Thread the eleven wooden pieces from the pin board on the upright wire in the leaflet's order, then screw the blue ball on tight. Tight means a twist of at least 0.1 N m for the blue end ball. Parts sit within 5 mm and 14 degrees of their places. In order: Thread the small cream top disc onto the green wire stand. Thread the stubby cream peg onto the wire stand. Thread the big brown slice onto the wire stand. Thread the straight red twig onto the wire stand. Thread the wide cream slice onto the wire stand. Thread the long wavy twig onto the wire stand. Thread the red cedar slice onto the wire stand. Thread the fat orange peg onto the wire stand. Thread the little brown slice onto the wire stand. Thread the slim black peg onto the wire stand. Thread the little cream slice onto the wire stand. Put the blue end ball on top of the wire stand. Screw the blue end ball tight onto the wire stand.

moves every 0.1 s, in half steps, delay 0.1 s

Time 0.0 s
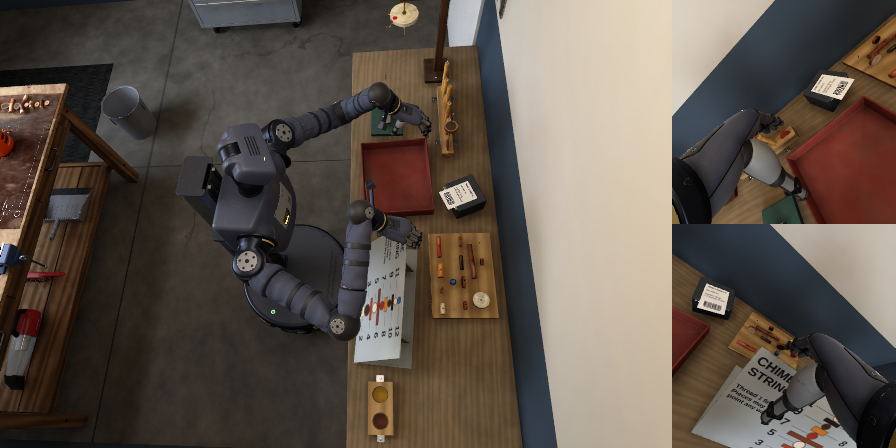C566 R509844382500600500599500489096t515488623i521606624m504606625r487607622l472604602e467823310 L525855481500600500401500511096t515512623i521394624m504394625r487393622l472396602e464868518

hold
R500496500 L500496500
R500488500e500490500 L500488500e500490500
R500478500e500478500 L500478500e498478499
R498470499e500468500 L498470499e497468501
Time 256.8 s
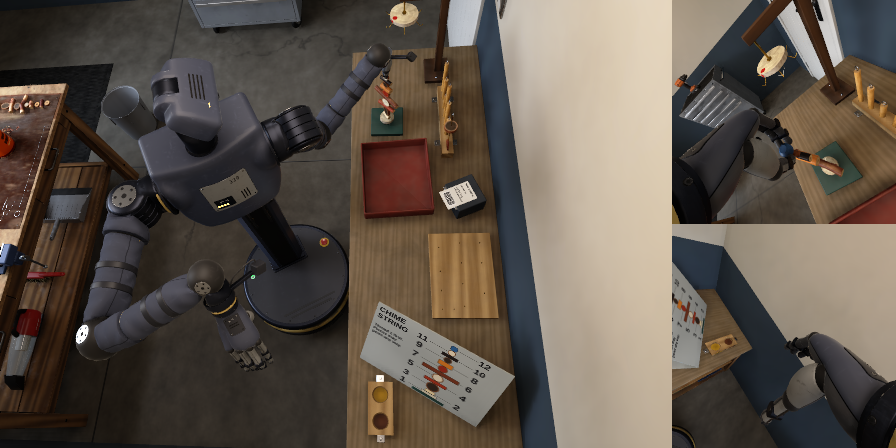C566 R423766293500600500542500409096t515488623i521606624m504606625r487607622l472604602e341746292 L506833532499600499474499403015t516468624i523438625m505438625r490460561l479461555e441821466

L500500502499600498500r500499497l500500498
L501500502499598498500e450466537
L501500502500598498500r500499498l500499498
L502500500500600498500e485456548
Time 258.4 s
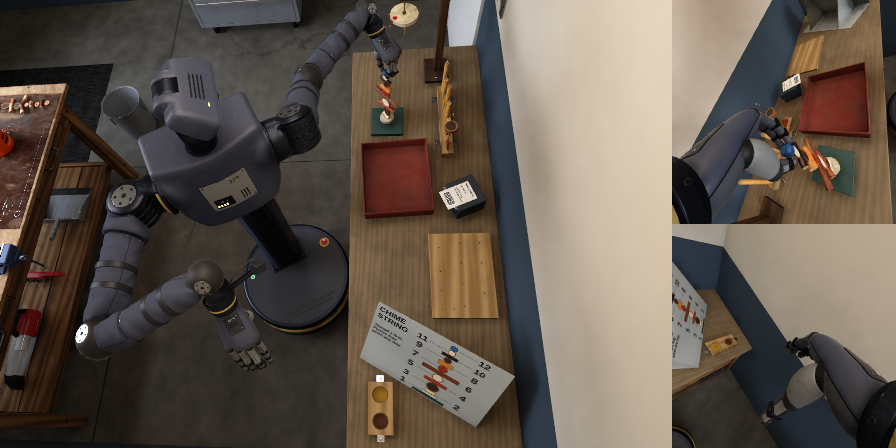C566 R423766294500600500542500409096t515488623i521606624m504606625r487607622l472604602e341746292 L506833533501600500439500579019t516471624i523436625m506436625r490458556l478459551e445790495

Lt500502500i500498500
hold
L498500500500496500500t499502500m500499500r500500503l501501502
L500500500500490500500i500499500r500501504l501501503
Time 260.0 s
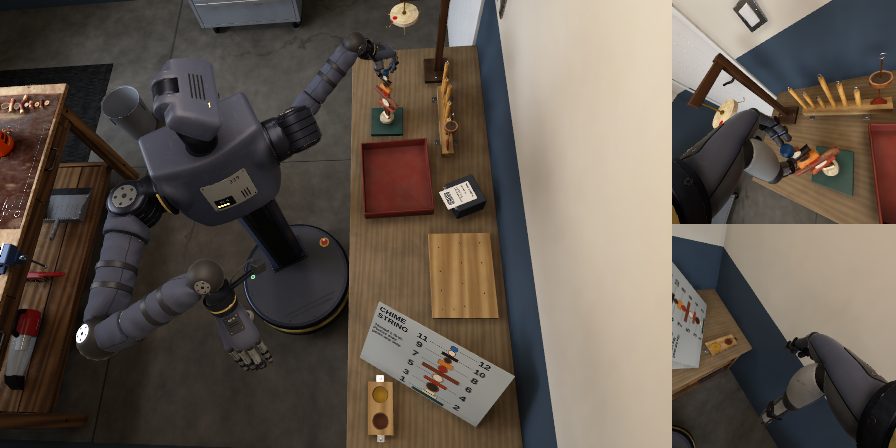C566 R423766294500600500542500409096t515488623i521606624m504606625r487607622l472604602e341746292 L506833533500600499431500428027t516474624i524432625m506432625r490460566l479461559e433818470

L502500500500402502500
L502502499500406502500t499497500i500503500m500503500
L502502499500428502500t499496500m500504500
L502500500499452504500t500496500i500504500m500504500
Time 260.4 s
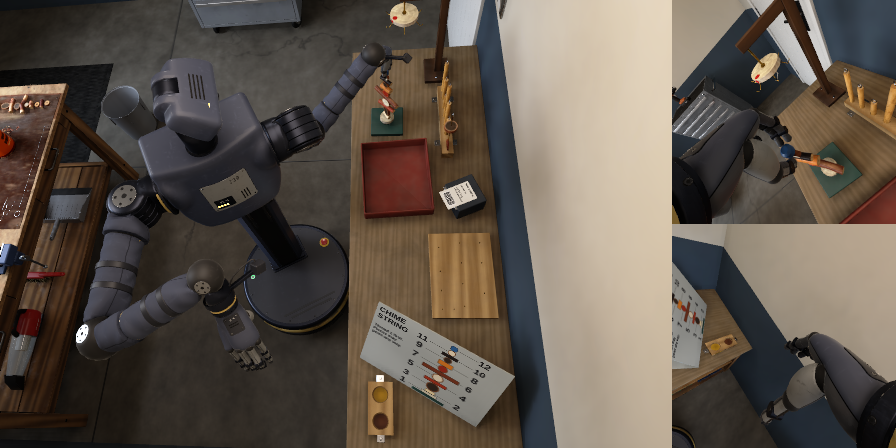C566 R424766294500600500542500409096t515488623i521606624m504606625r487607622l472604602e341746292 L507833532501600500495500400023t515472624i524434625m506434625r490460566l479461559e447822465

L500500500499472504500t500496500i500504500m500504500
L498500500500486502500t500499500i500499500m500499500
L498502500500498502500t501495498i499500499m500501499r500500499l500500499
L500502500500508500500t501490497i499503499m500503498r500500497l500500497
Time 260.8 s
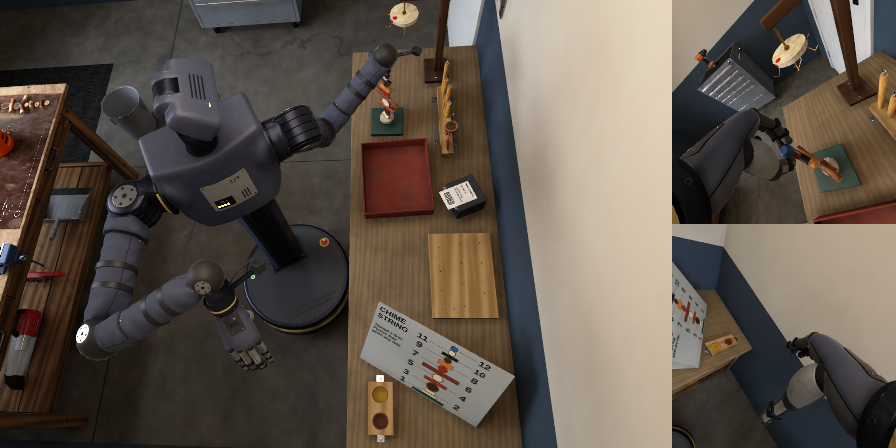C566 R423766294500600500542500409096t515488623i521606624m504606625r487607622l472604602e341746292 L506833532500600500513499401019t515470624i524436625m506436625r490460566l479461559e451821465

L500500502500522500500t501488496i499505499m500505498l501500497
L500500502500538500500r500500497
L500500502500564500500t501489497m500505499r500500497l501499498
L500500502500588500500i500504499l500500498
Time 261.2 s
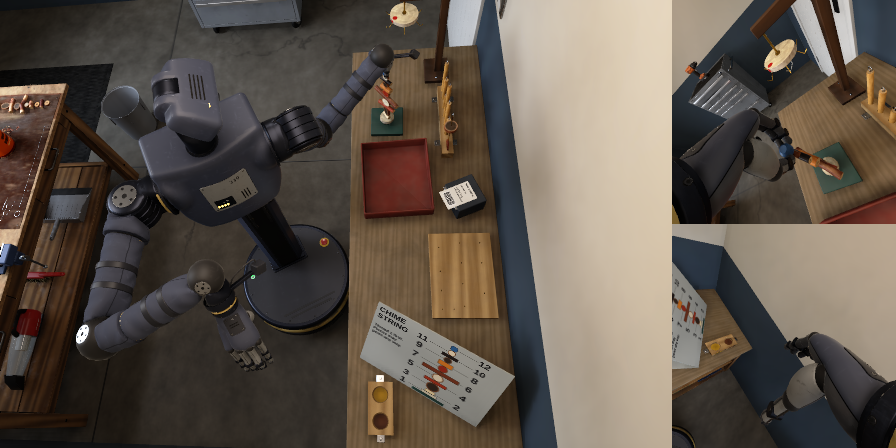C566 R424766293500600500542500409096t515488623i521606624m504606625r487607622l472604602e341746292 L507833532500600500491500400015t515468623i523438624m506438624r491460562l479461556e444821466

L500500502500598500500r499500497l500500498
L500500502499598498500t500488497l500500498
L501500502499598498500r500499497l500499498e451464534
L502500500499598498500
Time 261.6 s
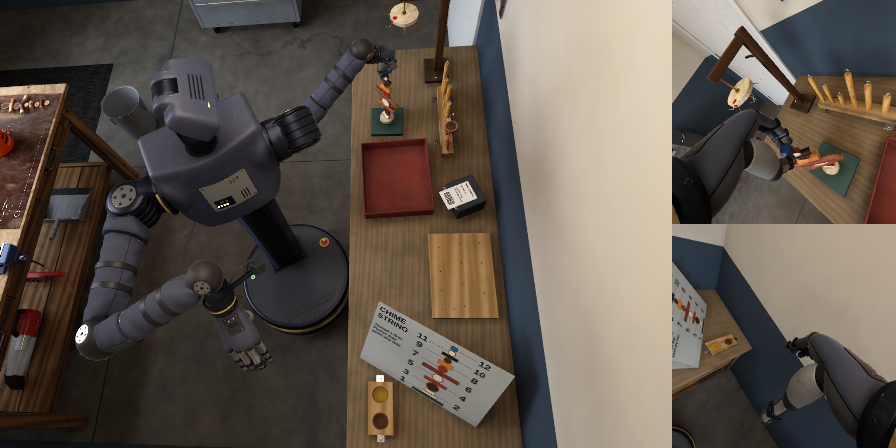C566 R423766294500600500542500409096t515488623i521606624m504606625r487607622l472604602e341746292 L506833532499600500427499432014t516468624i524438625m506438624r490460559l479460553e430815473

L502500500499598498500e485456546
L502500500499600498500r500499499l500499499
L502500500500600498500
L502500500500598498500e541450551
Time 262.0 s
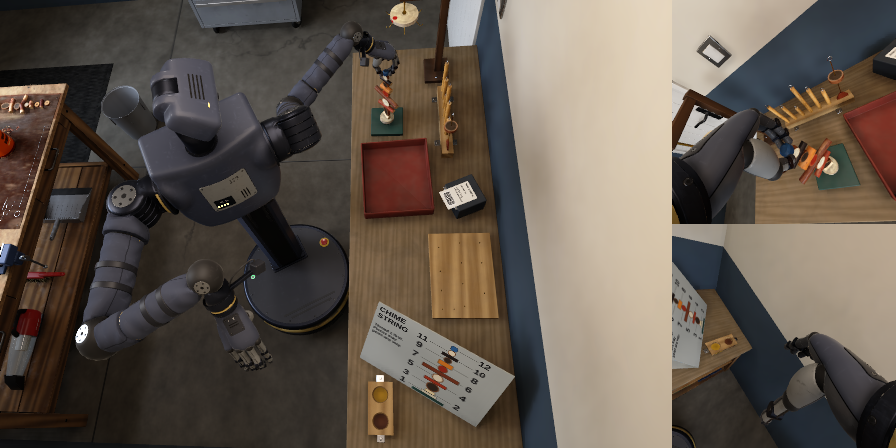C566 R423766294500600500542500409096t515488623i521606624m504606625r487607622l472604602e341746292 L506833532499600500400499501014t516467624i524438625m506438625r490458557l478459552e430804484

L502500500499598498500i499504499r499499499l500499499
L502500499498594500500
L502500499500574500500
L502500499500550500500t499492497i499503499m500503498
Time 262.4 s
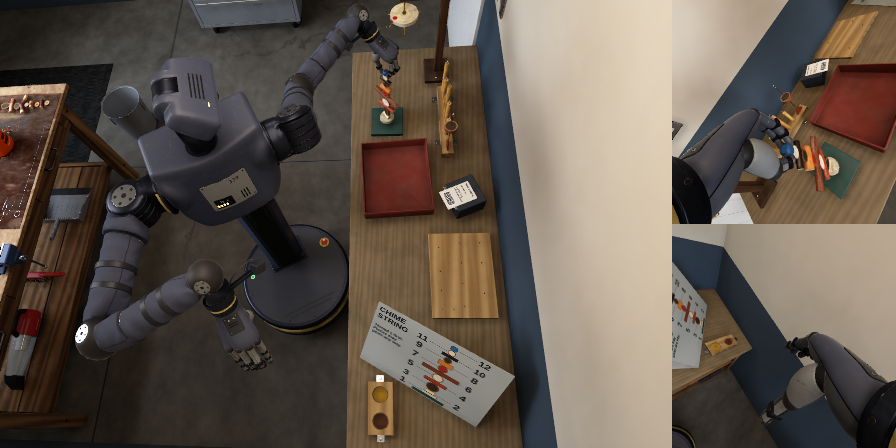C566 R423766294500600500542500409096t515488623i521606624m504606625r487607622l472604602e341746292 L506833533500600500425500566014t516467624i524438625m507438625r490458556l478458551e441793493

L502498499500528500500t500497499i500501499m500501499
L502498499500514500500t500501500i500499500m500499500
Lt500502500i500498500m500498500
Lt500503500i500496500m500496500
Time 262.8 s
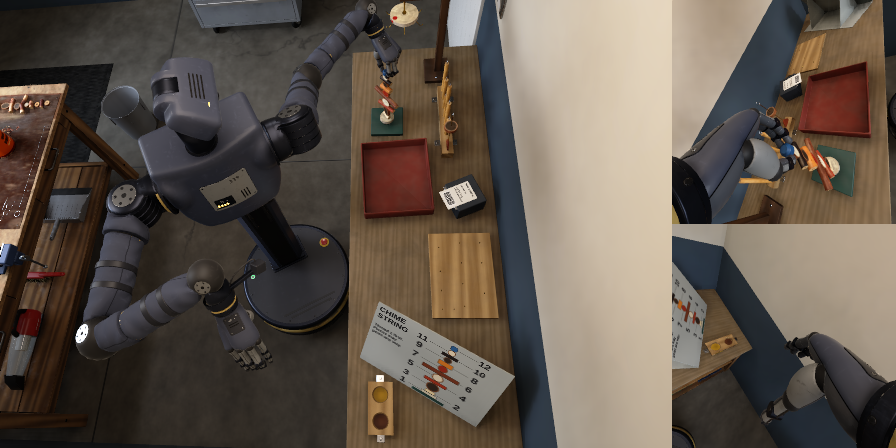C566 R423766294500600500542500409096t515488623i521606624m504606625r487607622l472604602e341746292 L506833533501600500439500579018t517470624i524437625m507437624r490457556l478458551e445790495

Li500497500
Li500499500
Lt500501500r500500501l500500501
L500502500500496500500t499502500i500499500m500499500r500500502l501502502
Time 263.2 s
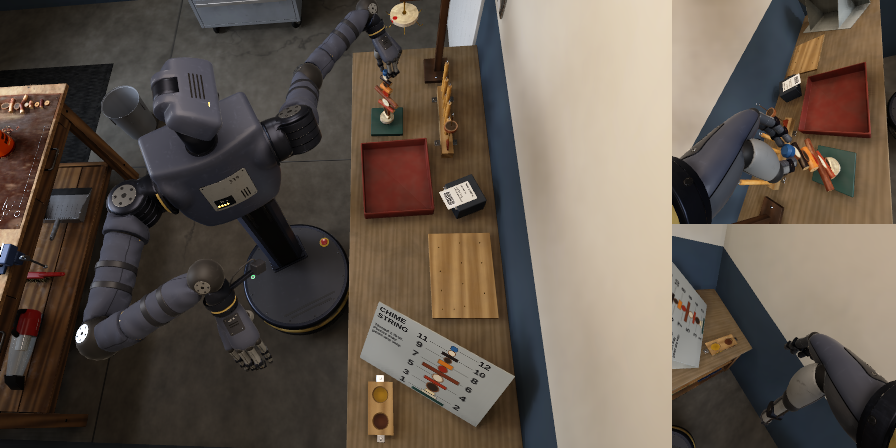C566 R423766294500600500542500409096t515488623i521606624m504606625r487607622l472604602e341746292 L507833532500600500439500579023t516472624i523434624m507434624r490458556l478458551e445790495

L500502500500490500500l501502503
L498500500500478500500i500498501m500499501r501503504l501502505
L498498500500464500500r500503504
L498500500500438502500r500502504l500500503
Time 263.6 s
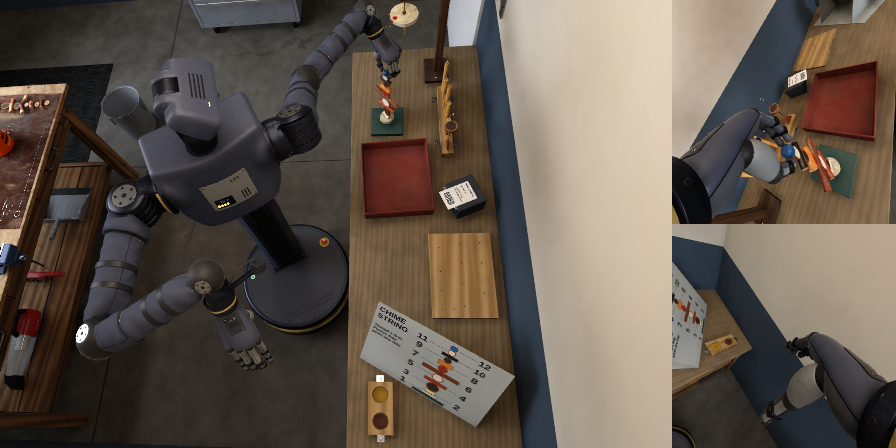C566 R424766294500600500542500409096t515488623i521606624m504606625r487607622l472604602e341746292 L507833532500600500426500568026t516474624i524432625m507432625r490460561l479461556e441793493

L500500500500414500500l500500502e456564453
L500500500500404500500r500500502l500500502e466578436
L498500500500402500500r500500502
L500500498500402500500e475554443
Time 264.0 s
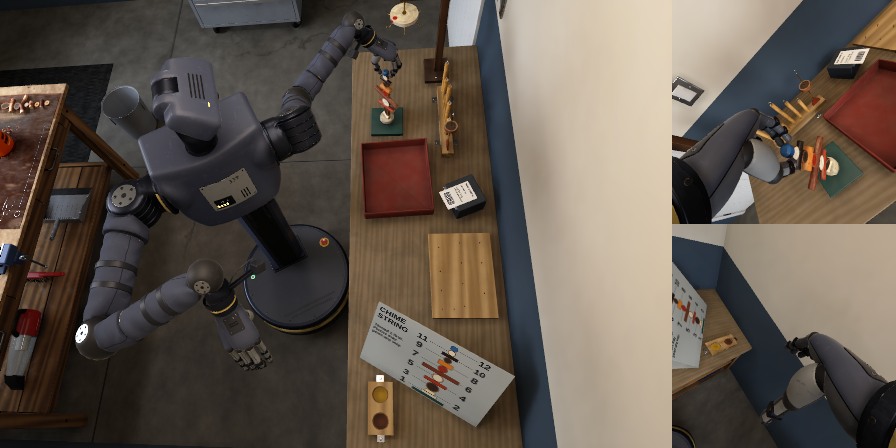C566 R423766294500600500542500409096t515488623i521606624m504606625r487607622l472604602e341746292 L506833533499600500400499504027t516474624i524432625m507432625r490461564l478461559e432807481

L500500498500404500500r500499502l501500501
L502500500500404500500e508544450
L502500500500402500500
L502500499500402500500
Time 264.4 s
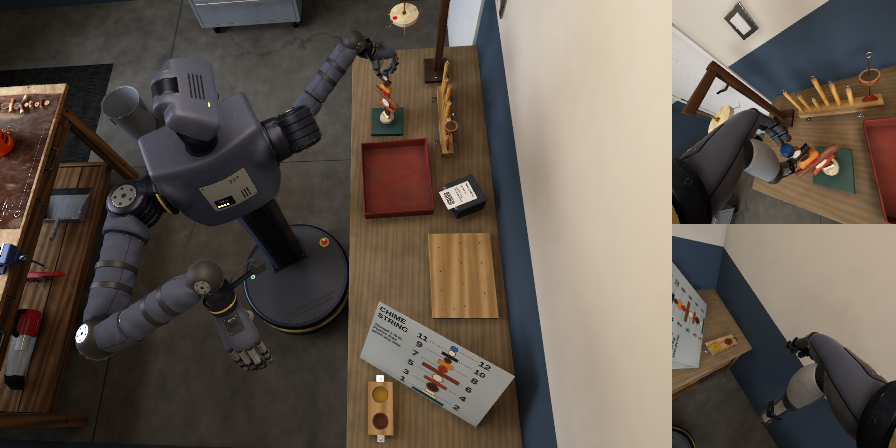C566 R423766294500600500542500409096t515488623i521606624m504606625r487607622l472604602e341746292 L506833533500600499424500435027t516474624i524432625m507432625r490460566l479461560e433817470

L502500499500402502500e562532465
L502500500500402502500
L502502500500406502500t499497500i500505500m500504500
L502502500500428502500t499496500m500505500
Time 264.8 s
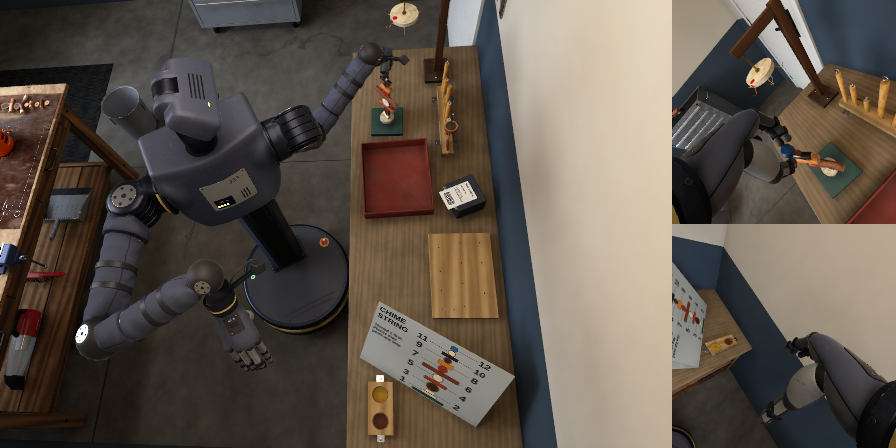C566 R423766294500600500542500409096t515488623i521606624m504606625r487607622l472604602e341746292 L506833533501600500488500401025t515473624i524433626m507433625r490460566l479461560e447822464

L502500499499452504500i500505500m500505500
L500500498499472504500t500497500i500503500
L500500500500488502500t501497499i500502499m500502499
L500502500500500500500t501493498i499504498m499504498r500500497l500500498
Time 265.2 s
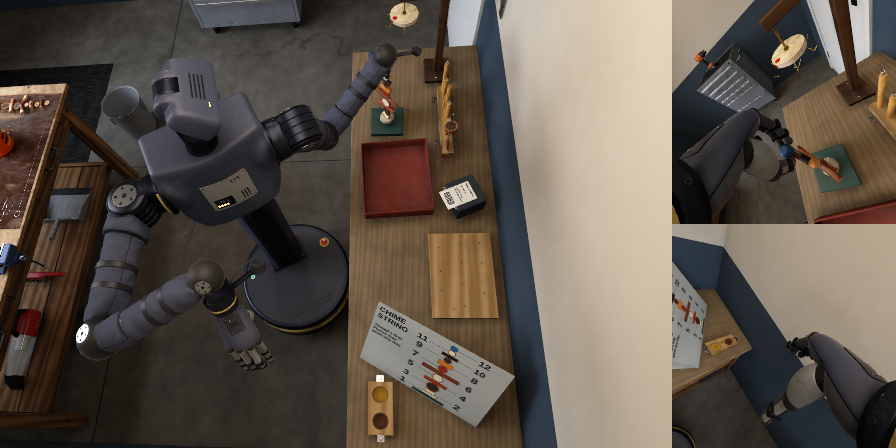C566 R423766294500600500542500409096t515488623i521606624m504606625r487607622l472604602e341746292 L507833533500600500513500401017t515470624i524438625m507437625r490460566l479461560e454822463

L500500500500508500500
L500500500500522500500t501492498r500500497l501500497
L500500500500538500500r500500497
L498500500500562500500t501492498i500504499m500504499r500500497l501500498
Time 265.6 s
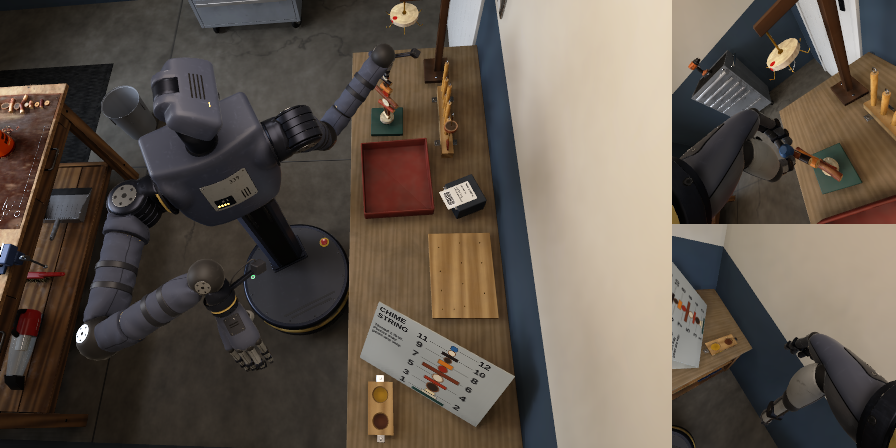C566 R424766294500600500542500409096t515488623i521606624m504606625r487607622l472604602e341746292 L507833532500600500496500400015t515469624i523439625m506438625r490460562l479460556e450822463

L498500500500586500500t500492498r500500497l500500498
L500500500500596500500t500491498i500505499r500500497l500500498
L500500502498598500500t500490497m500505498l500500498
L500500502499598498500t500488497i499506499r500499498l500499498
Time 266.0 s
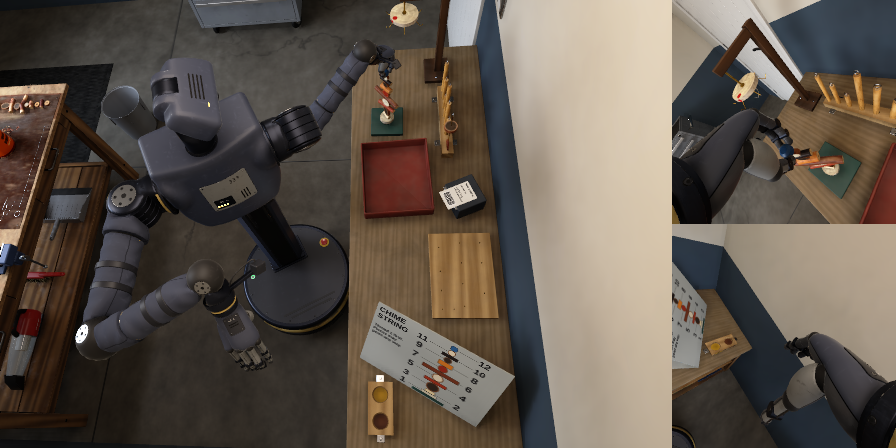C566 R423766294500600500542500409096t515488623i521606624m504606625r487607622l472604602e341746292 L506833532499600500433499426015t515469624i524439625m506439625r490460559l479460554e435818469

L500500502499598498500m500506498l500499498e463460543
L500500502500598498500
L500500502500598498500t500488496i499506498r499499499l500499499
L500500502498598500500e522450555
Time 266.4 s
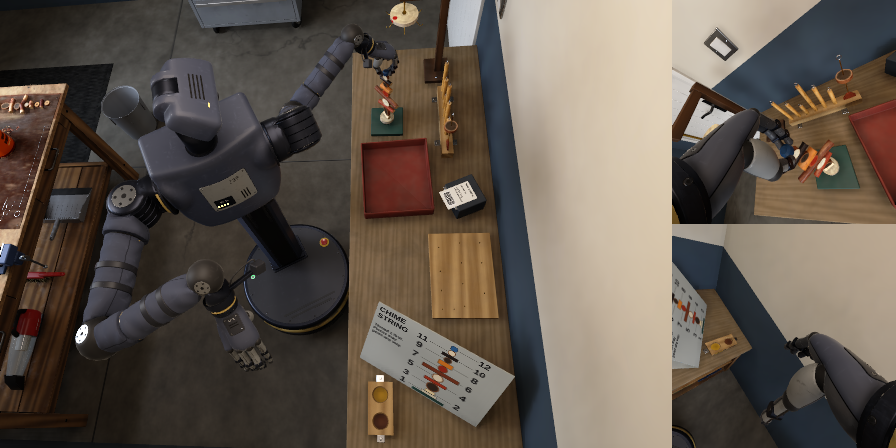C566 R423766293500600500542500409096t515488623i521606624m504606625r487607622l472604602e341746292 L506833532499600501400499491014t515469624i524440625m506439625r490459557l478459552e430808480

L501500502498598500500t499489497i499505498m500505498r500499499l500499499
L502500500499598498500t499490497r500499499
L502500500500594498500r500498499
L502500500500574500500t499489497
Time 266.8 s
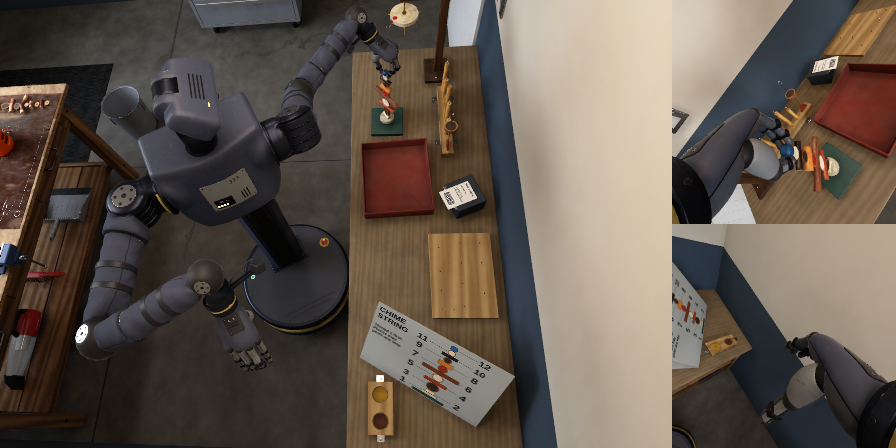C566 R423766294500600500542500409096t515488623i521606624m504606625r487607622l472604602e341746292 L506833532501600501420500560014t515469624i524440625m506439625r490458556l478458551e439796491

L502500500500550502500t499491498i499504499m500504499
L502500500500530502500t500497499i500501499m500501499r500501500
L502500500500514500500t500501500i500499500m500499500
L502500500500506500500t500502500i500498500m500498500
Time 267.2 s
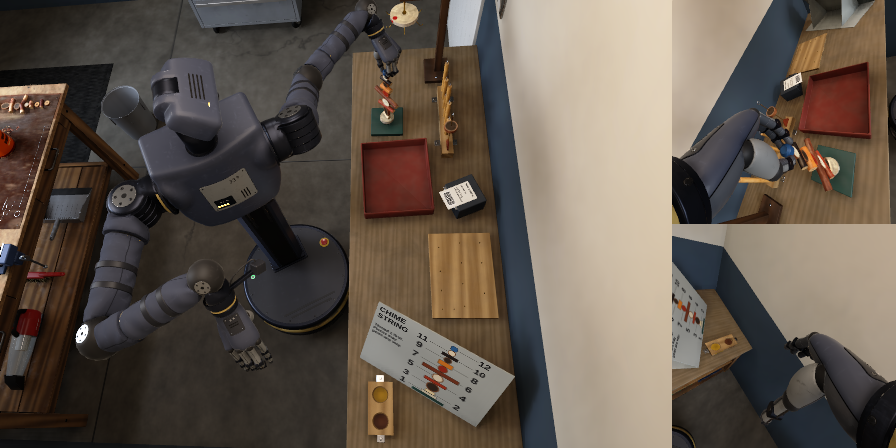C566 R423766294500600500542500409096t515488623i521606624m504606625r487607622l472604602e341746292 L506833532501600500438500579016t516470624i524439625m506438625r490458556l478458551e445791494

Lt499503500i500497500m500497500
Lt499504500i500496500m500496500
Li500497500
Lt500501500i500497500m500497500r500501504l500501501
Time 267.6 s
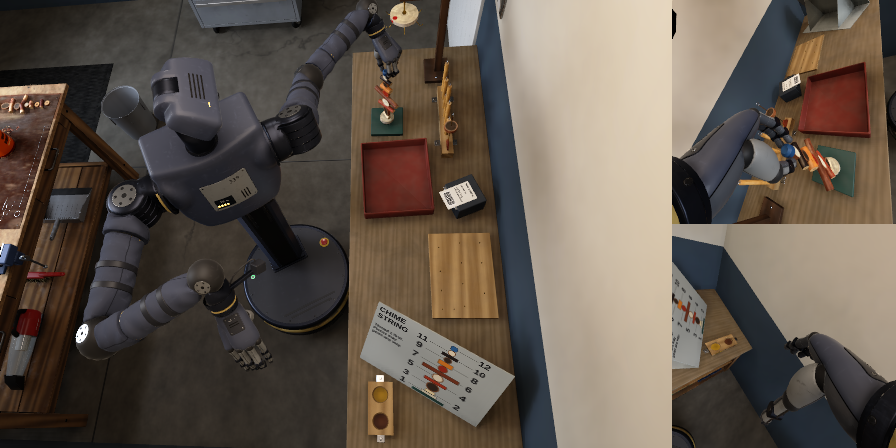C566 R424766294500600500542500409096t515488623i521606624m504606625r487607622l472604602e341746292 L507833533500600500439500579025t515474624i524434625m506434625r490458556l478458551e445791495

L498500500500496500500l501502505
L498500500500490500500r500501507l500501504
L500500500500478500500l501502504
L500498500500464500500t500501500r500501504l501502503
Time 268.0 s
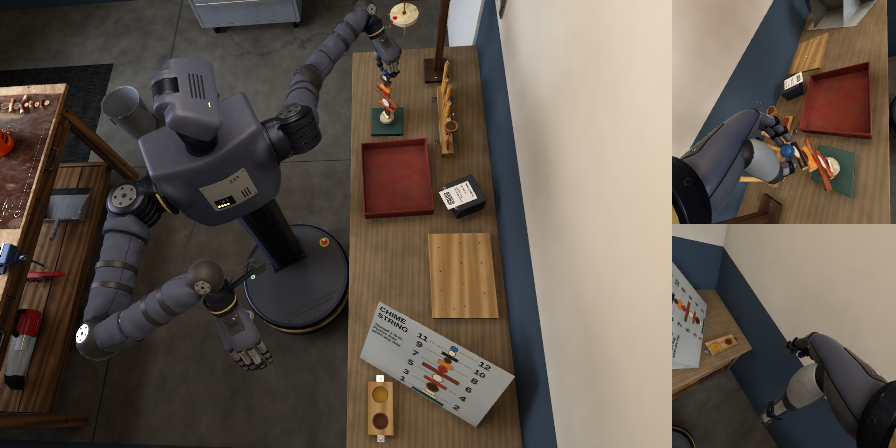C566 R423766294500600500542500409096t515488623i521606624m504606625r487607622l472604602e341746292 L507833533500600500432500573026t515474624i524433625m506432625r490459563l478460556e443792494

L500500500500438500500r500500502l501501503e460544468
L500500500500414500500r500500502
L499500498500404500500
L499500498500402500500l500500501e458556445
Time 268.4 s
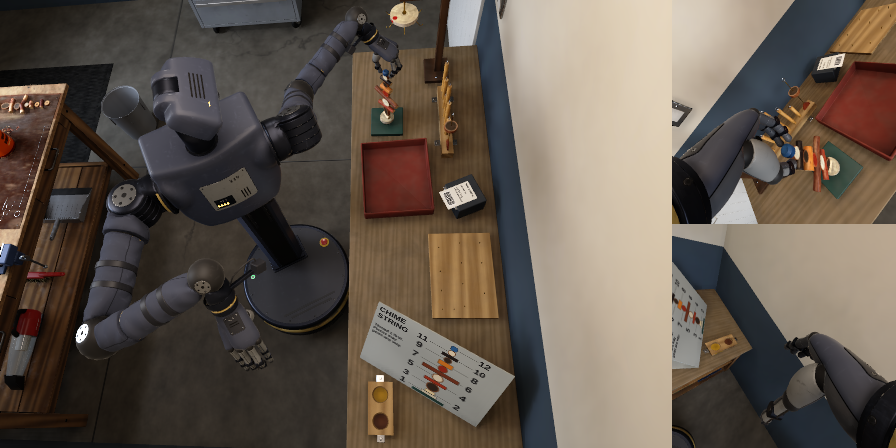C566 R423766294500600500542500409096t515488623i521606624m504606625r487607622l472604602e341745292 L506833533499600500403499523027t515475624i524433625m506432625r490460566l479461558e433803485

L500500498500402500500
L502500500500402500500e487548450
L502500500500404500500
L502500500500402500500e523542456
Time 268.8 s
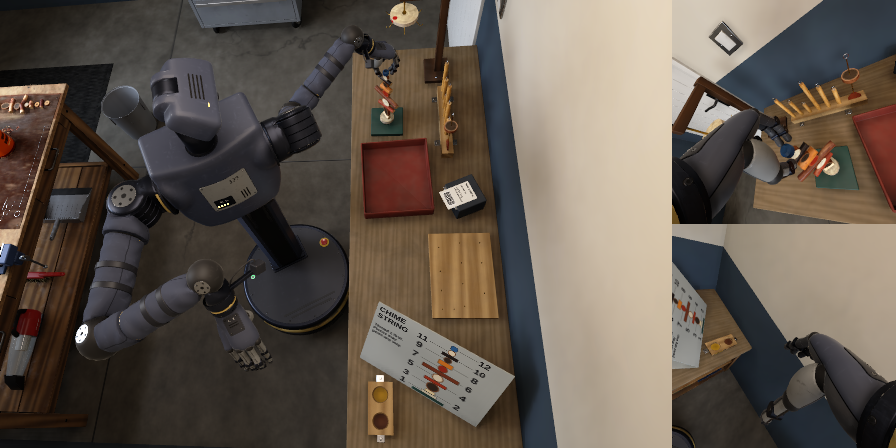C566 R423766294500600500542500409096t515488623i521606624m504606625r487607622l472604602e341746292 L506833532500600500413500450027t515475624i524433625m506432625r490460566l479461559e430814474

L500502500500402500500
L500502498500402500500
L502500499500402502500
L502500500500406502500t500497500i499503500m501504500
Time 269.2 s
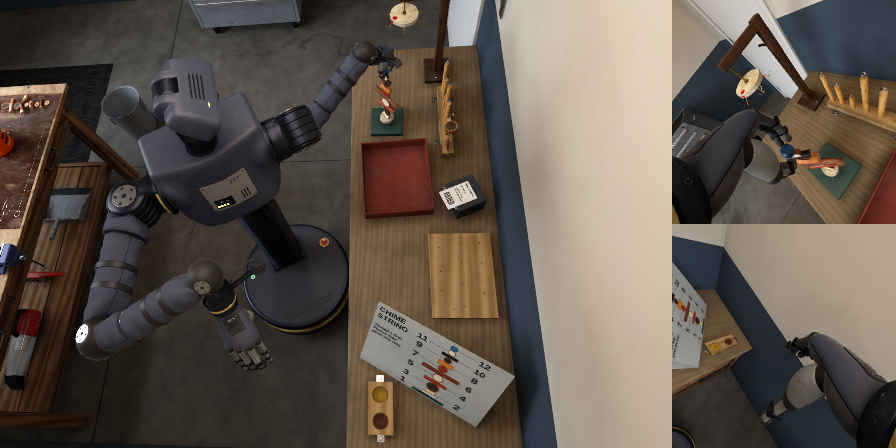C566 R423766294500600500542500409096t515488623i521606624m504606625r487607622l472604602e341746292 L506833532501600500471500404027t515475624i524433625m506432625r490460566l479461559e441821466

L502502500500428502500t500496500i499504500m501505500
L502502500499452504500t500496500m500505500
L500502500497472503500t500496500i500504500
L498500500498488501500t500501500i500499500
